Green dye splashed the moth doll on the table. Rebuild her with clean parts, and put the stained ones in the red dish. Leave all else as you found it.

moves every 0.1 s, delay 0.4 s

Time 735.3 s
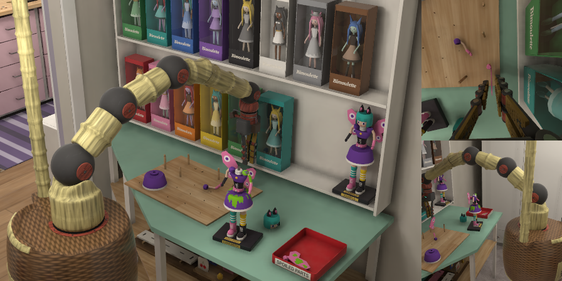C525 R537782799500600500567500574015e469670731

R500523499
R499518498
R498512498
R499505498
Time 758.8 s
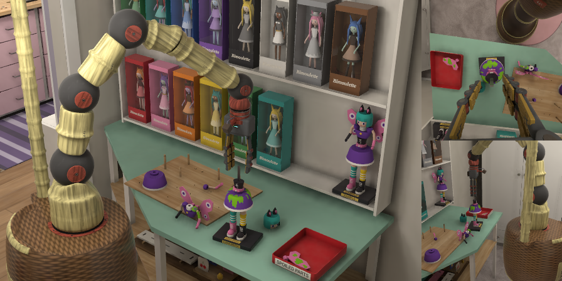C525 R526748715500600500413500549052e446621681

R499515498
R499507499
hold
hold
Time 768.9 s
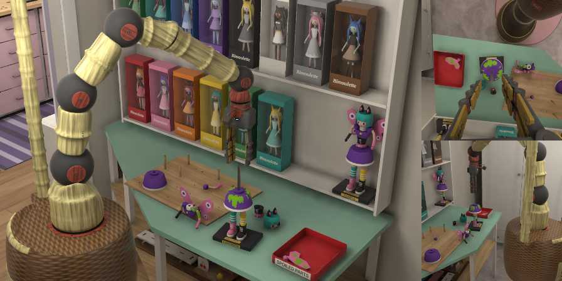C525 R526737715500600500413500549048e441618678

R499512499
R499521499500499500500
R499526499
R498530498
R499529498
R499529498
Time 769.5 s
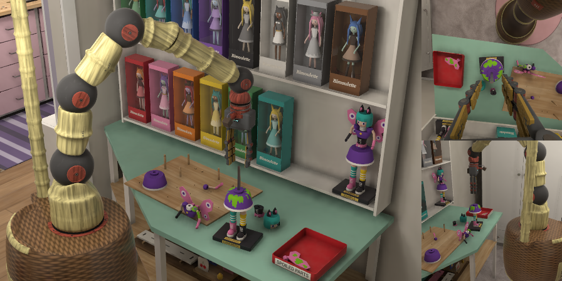C525 R526740715500600500413500549048e443619679

R499528499
R499527499
R499524499
R499518499
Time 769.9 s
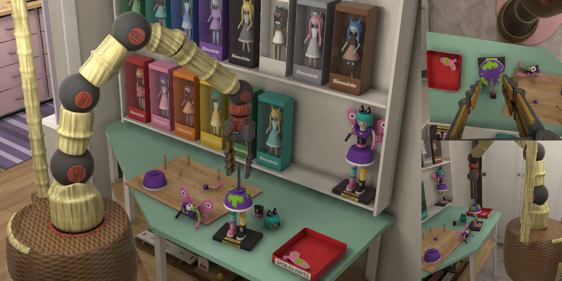C525 R526753715500600500412500548048e448623681

R499512499
R499506499
hold
hold
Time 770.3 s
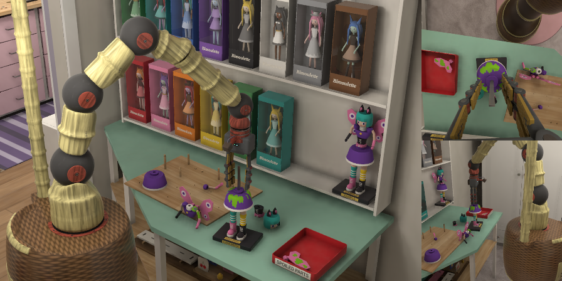C525 R525762715500600500412500548048e452626683

R500500499500500500479
hold
hold
hold
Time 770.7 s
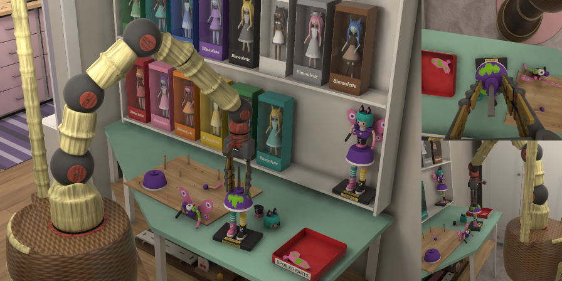C525 R525764715500600500412500548048e452627683

hold
hold
hold
hold
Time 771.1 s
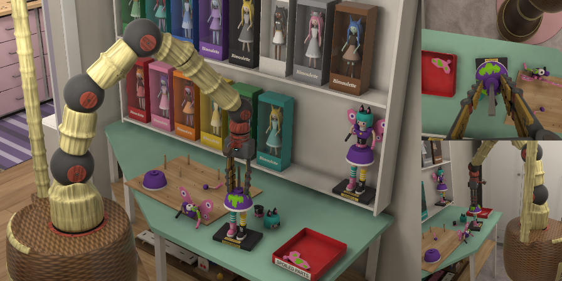C525 R526764715500600500412500548033e453627684

R499501499500500500494
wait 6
R499496498
R499490498
R499481499
R499476499
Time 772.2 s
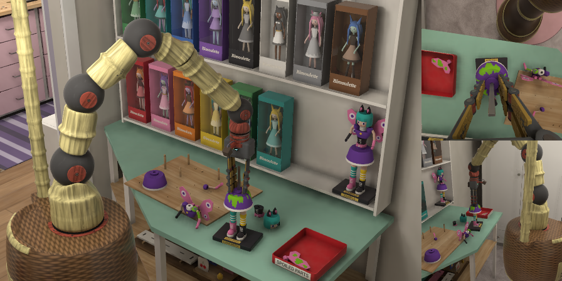C525 R526764715500600500412500548032e453627684

R500473499
R500473499
R500473499
R500473499
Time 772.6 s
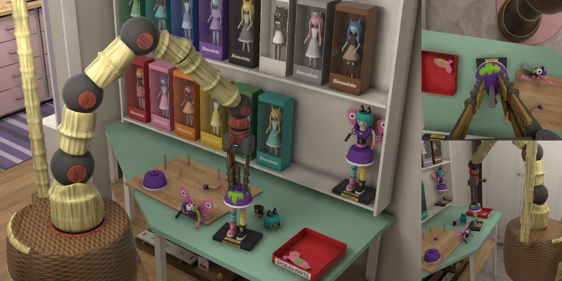C525 R525757715500600500412500548032e449624682

R500473499
R499475499
R499479499
R500484499
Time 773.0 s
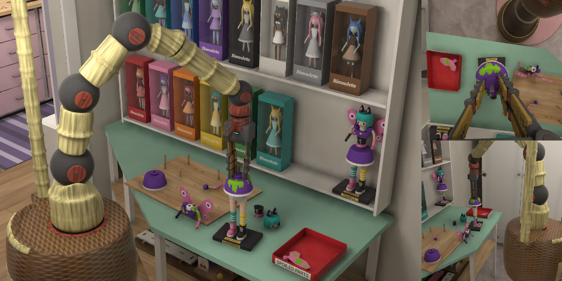C525 R526746715500600500412500548032e444621680

R500492499
hold
hold
hold
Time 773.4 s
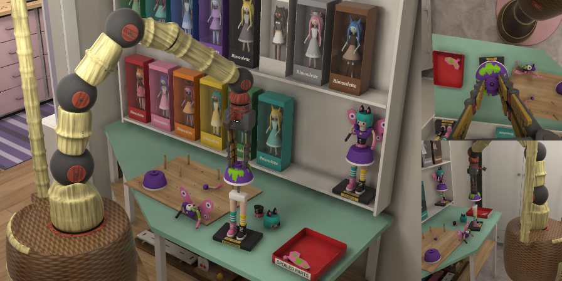C525 R525736715500600500412500548032e441618678

R499493499
R499485499
R499473499
R500467498
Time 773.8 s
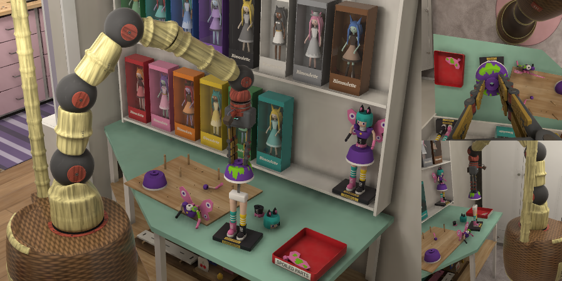C525 R526736715500600500412500548032e441618678

R503469497
R508478496
R518491494
R527502491
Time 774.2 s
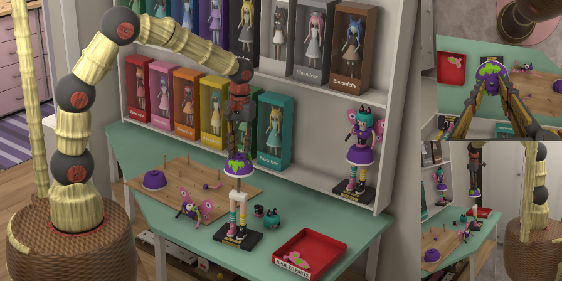C525 R526727715500600500412500548032e437616677

R537514488
R544522485
R545529484
R543533485
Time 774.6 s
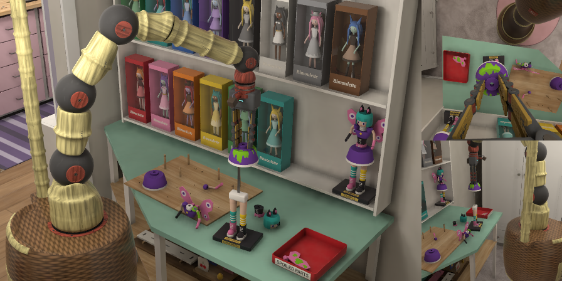C525 R532721713500600500412500548032e441617677

R540537486
R538540487
R536542487
R536543488500500499500
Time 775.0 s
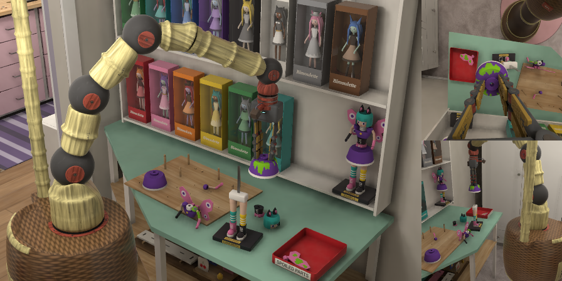C525 R550732707499600500412499548032e457625678

R535544488
R534545489
R532546490499500499500
R531546490
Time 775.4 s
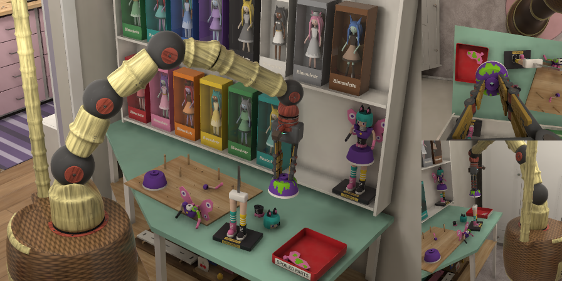C525 R566748702499600500412499548032e473638679

R531546490
R531545490
R528540491
R523533493
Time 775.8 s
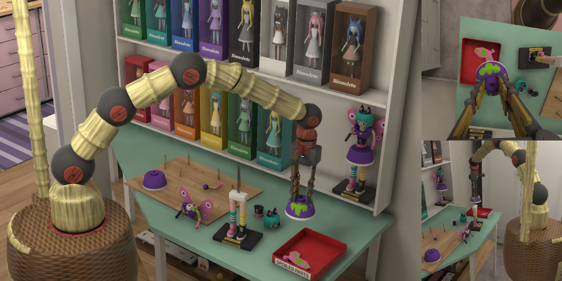C525 R580767698498600499412499548032e487654679

R515523495
R509514497
R503505499
hold
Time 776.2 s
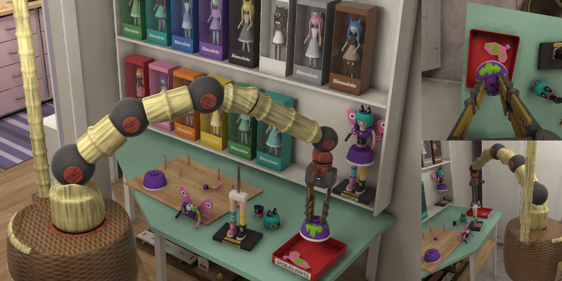C525 R593784694498600499412499548032e498671678

hold
hold
hold
hold
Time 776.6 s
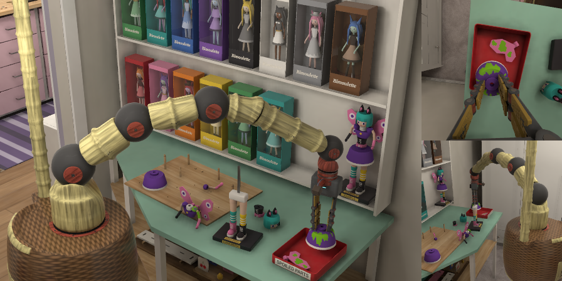C525 R594787693499600499412500548032e500675678

R499500502
hold
R498499502
hold
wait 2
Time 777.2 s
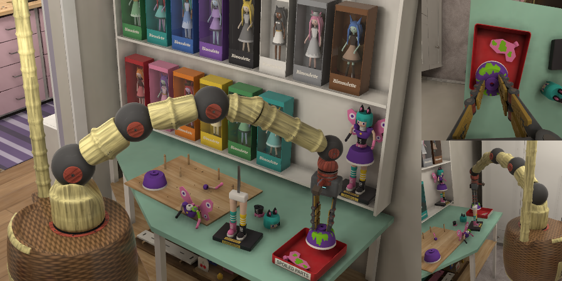C525 R595787694499600499412500548032e500675678

R499505501
R499511501
R499517501
R499520500
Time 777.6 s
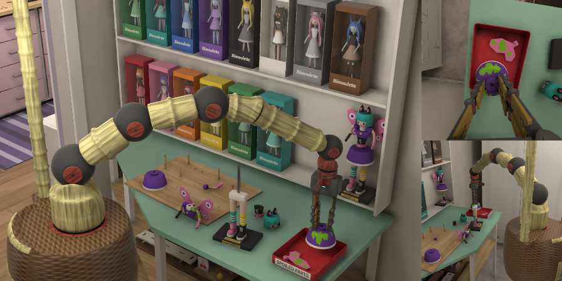C525 R595786694499600499412500548032e500675678

R498520500
R498518500
R498514500
R498510500500501500514
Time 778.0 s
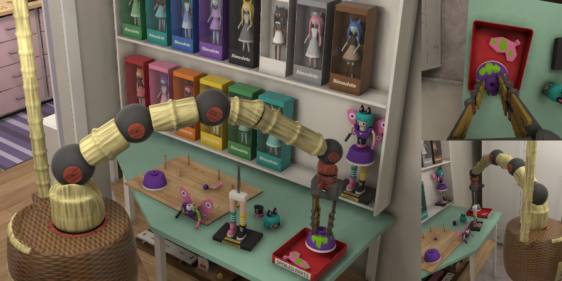C525 R595794694499600499412500548032e501679678

R499505500
hold
R498503500
hold
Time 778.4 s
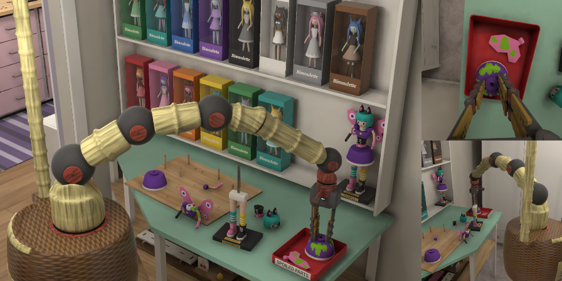C525 R595798694499600499413500548032e502682678

hold
hold
hold
hold
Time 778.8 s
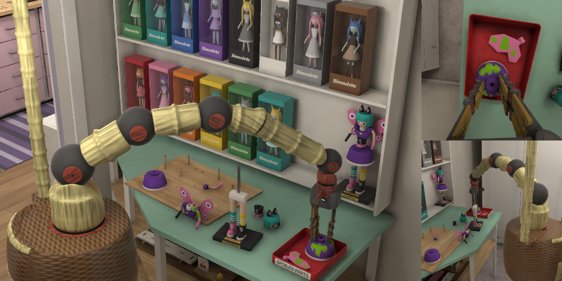C525 R595799694499600499413500549045e503683678

hold
R498495500
R498488501
R497478502
R494473504
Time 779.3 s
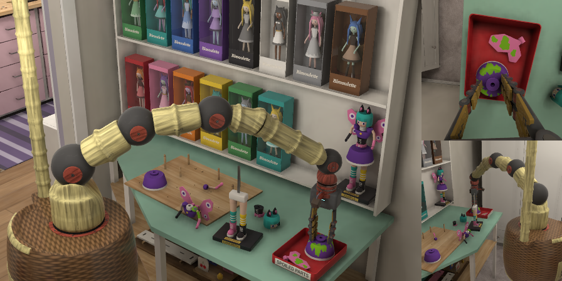C525 R595799694499600499413500549046e503683678

R488476510
R480484518
R470492528
R464495535
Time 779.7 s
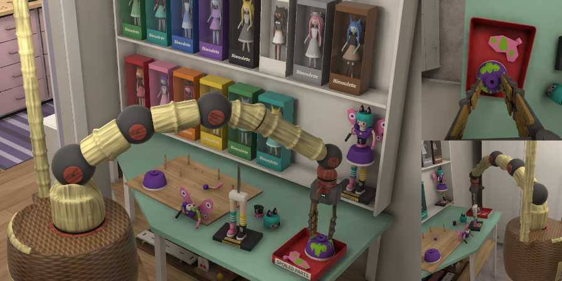C525 R594792694499600499413500549046e501678678

R459496539
R458496539
R458496538
R459496538
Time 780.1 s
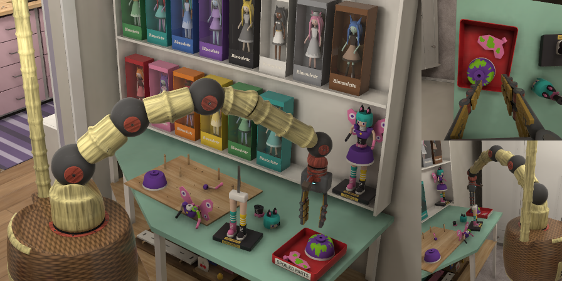C525 R582787707499600499413500549046e494668684

R459496538
R459496539
R458497538501499500500
R458497537
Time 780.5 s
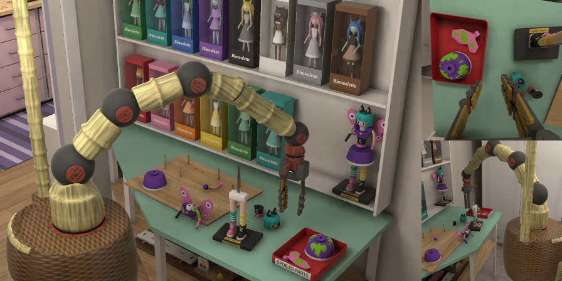C525 R565785723500600498413500549046e485658692

R457496536
R457496535
R457496535
R456497534
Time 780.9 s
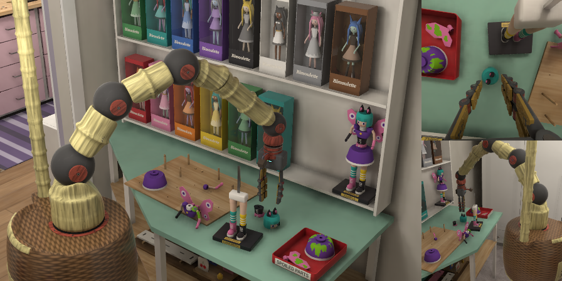C525 R549783739500600499412501548046e476652699

R455497533
R455496532
R455495532
R454496531
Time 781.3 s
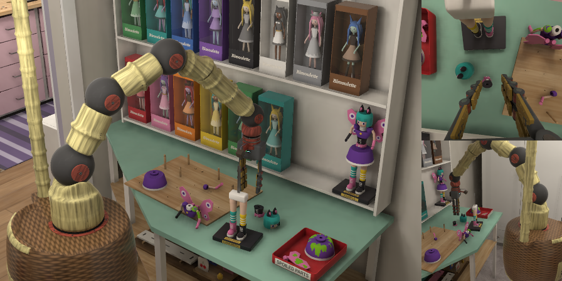C525 R533782752500600499412501548046e466647706

R453497530
R454497529
R453496529
R452497528
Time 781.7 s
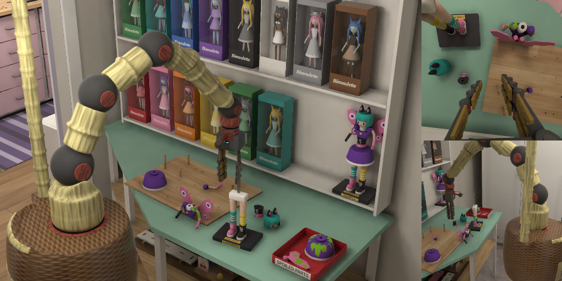C525 R515780766500600499412501548046e456643713

R452496528
R452497526
R452496526
R451496526
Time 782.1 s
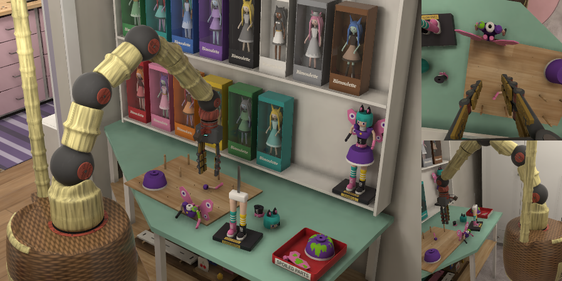C525 R495779778500600499412501548046e446640718

R450496526501500500500
R450497526
R451497525
R453497525
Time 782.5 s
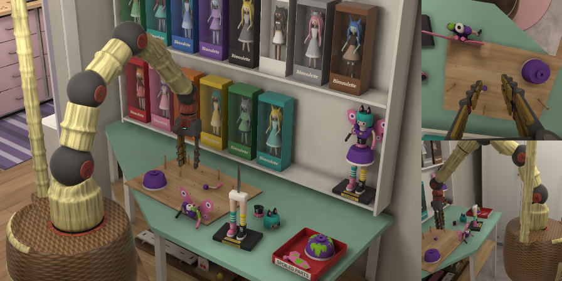C525 R473777791500600499412501548046e436639723

R458500522
R465505519
R475514512
R484521507
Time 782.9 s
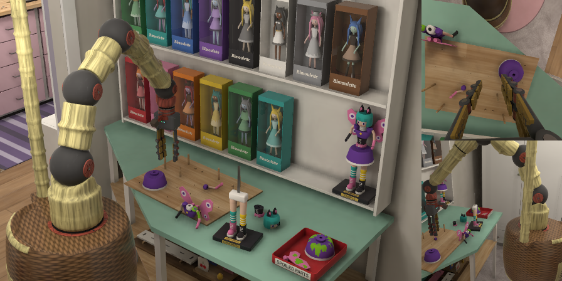C525 R453776802501600499412501548046e426638728

R493522502
R498516501
R499508498
hold
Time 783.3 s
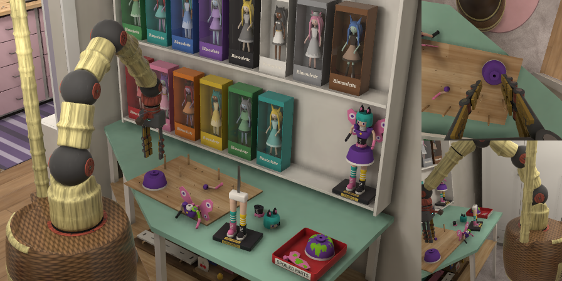C525 R445781807501600499412501548046e421642733

hold
R500500499
hold
hold
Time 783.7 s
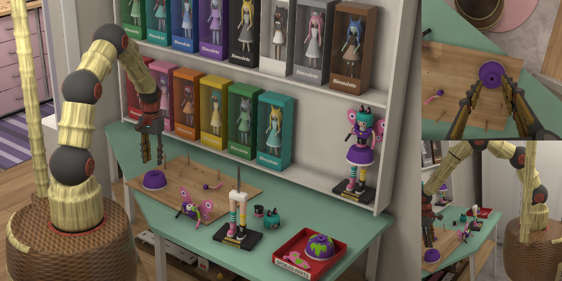C525 R444785807500600500412500548046e422644735

R500500498
R501500497
hold
hold
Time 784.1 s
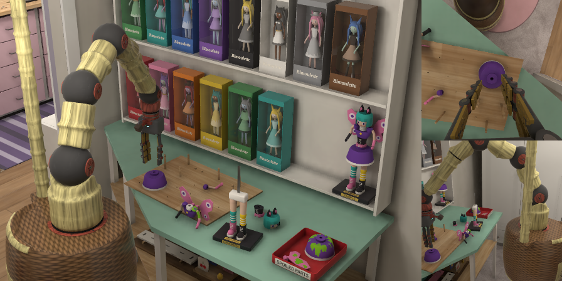C525 R444785808500600500412500548046e422644735

hold
R500504502
R501508504
R500515503
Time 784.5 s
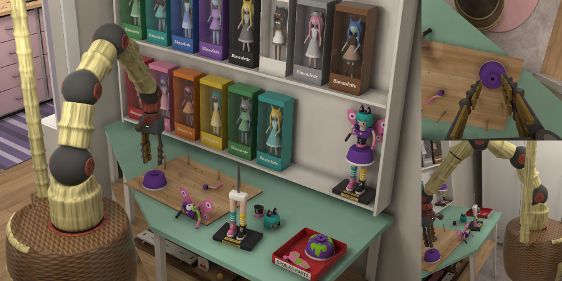C525 R445785807500600500412500548046e422644734

R500521500
R499523498
R500520498
R500515498
R500511498
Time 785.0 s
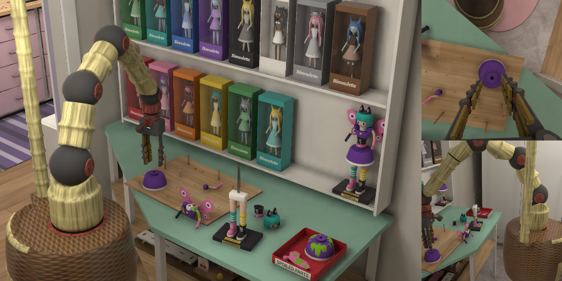C525 R445789809500600500412500548046e423648738

R499506499
hold
hold
R500500498500500500481
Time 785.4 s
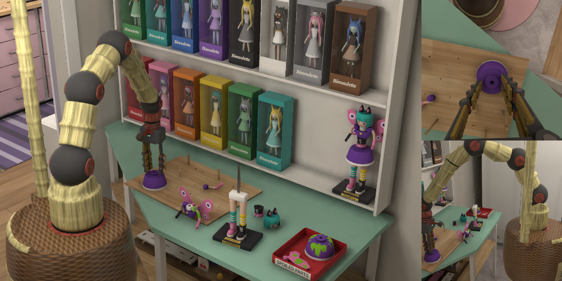C525 R445797808500600500412500548046e424652740

hold
R500500499
hold
hold
hold
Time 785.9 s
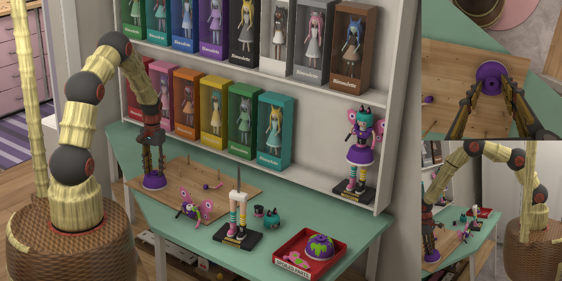C525 R445798808500600500412500548046e424652740

hold
hold
hold
R499500499500500500494
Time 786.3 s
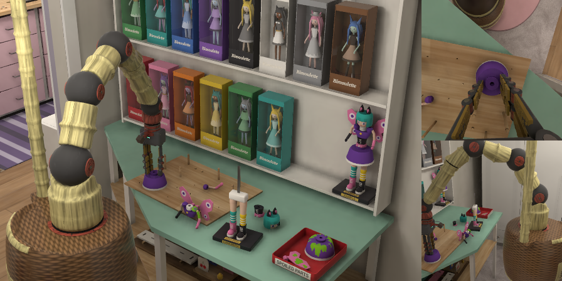C525 R445798809500600500412500548033e424652740

Re501497505
hold
hold
R500500498
hold
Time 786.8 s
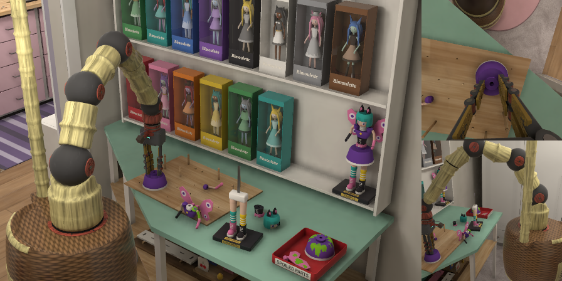C525 R445798809500600500412500548032e424652741

hold
hold
hold
hold
R499500499
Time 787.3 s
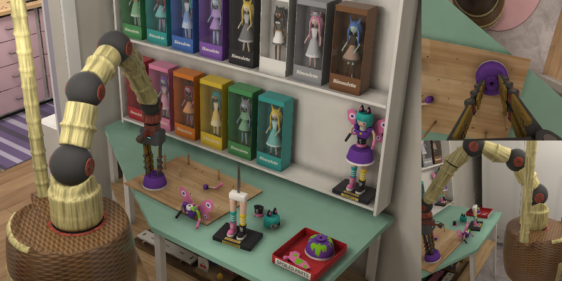C525 R445798808500600500412500548032e424652741

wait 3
R499493499
R500485498
R500470498
R502461496
R508456493
R515460485
R525467476
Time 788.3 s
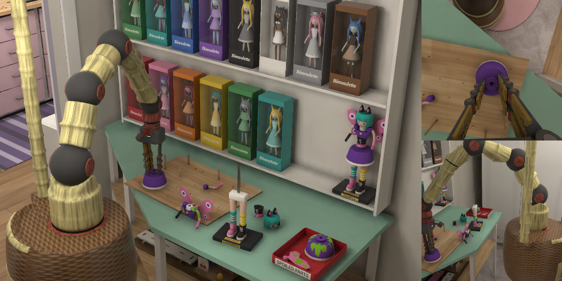C525 R445794808500600500412500548032e423648738

R533472470
R537475466
R538476466
R538476465
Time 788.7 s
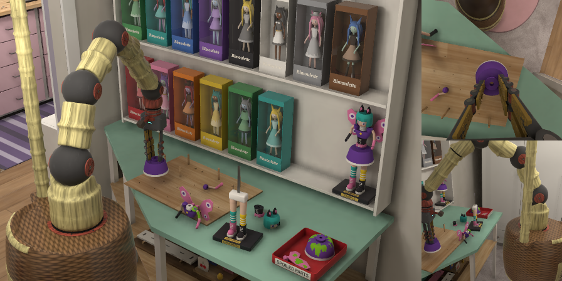C525 R449777804500600500412500548032e424638728

R538477465
R538477465
R538477465
R538476465
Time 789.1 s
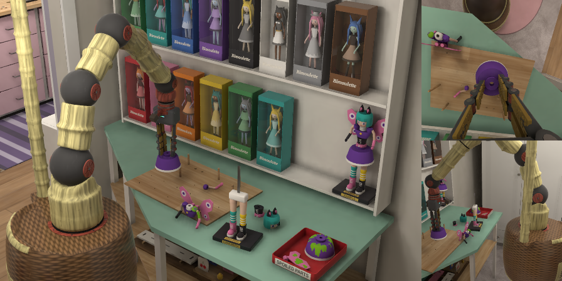C525 R464767791500600500412500548032e429630717

R538477465
R538477465
R538477465
R538476465
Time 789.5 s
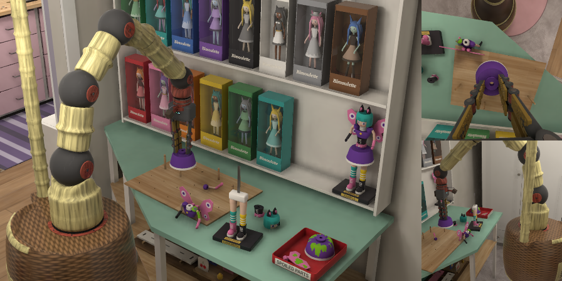C525 R479757777500600500412500548032e432625706

R538477465
R538477465
R538476465
R538476465
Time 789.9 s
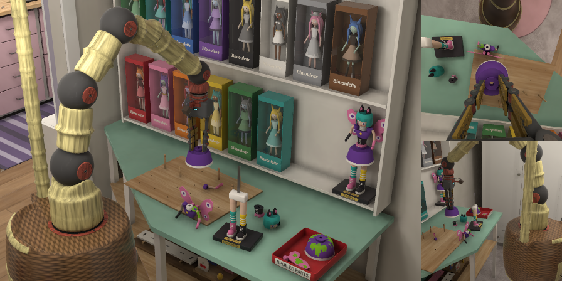C525 R495747763500600500412500548032e435622697

R538477465
R539477465
R537477466
R533480470
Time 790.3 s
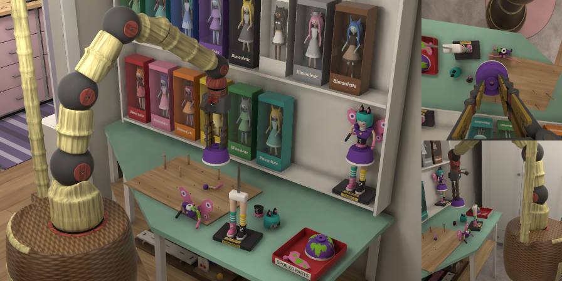C525 R512736747500600500412500548032e438620690

R527484475
R518489482
R511493488
hold
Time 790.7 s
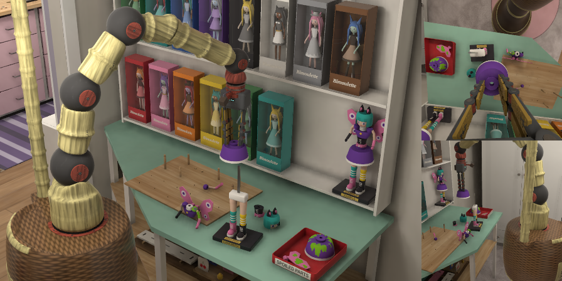C525 R526728735500600500412500548032e443620685

R501499497
hold
hold
R497501494
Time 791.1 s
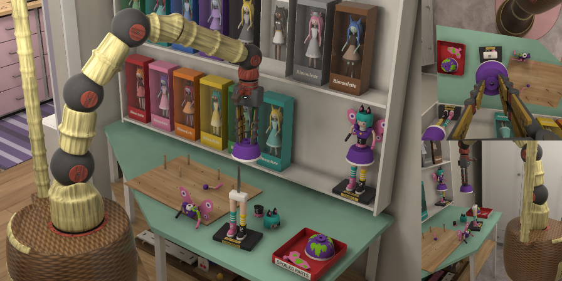C525 R533724729500600499412500548032e445620684

R494501488
R489500481
R487500477
R486505475
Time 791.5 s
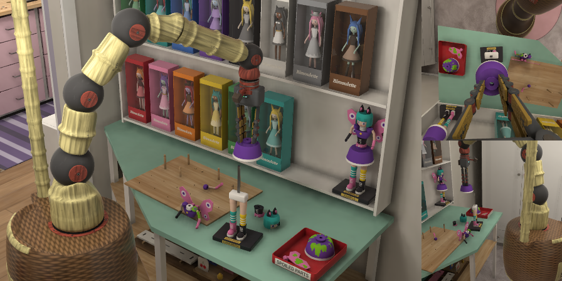C525 R533724728500600499412501548032e445620684

R488511477
R491517483
R494520489
R497523494
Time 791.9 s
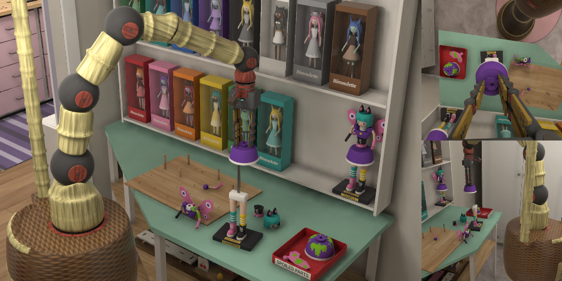C525 R528724720501600500412501548032e439617679

R498523497
R499520499
R499516499
R499512498
